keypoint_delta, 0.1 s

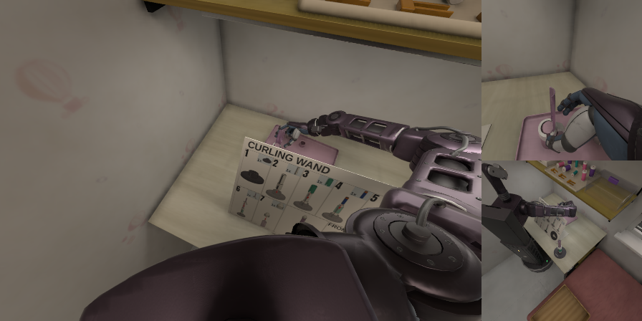R 168 530 400, -54 79 -29, -47 0 88, 45, tips 13 12 104, 20 68 105, 5 70 105, -8 34 55, -18 33 50. Base. Camera 1359, 0 87 50, 100 0 0

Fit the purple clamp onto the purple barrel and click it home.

R486518492498499503501499495t500499500i500499500m501498500r500500500l500500501
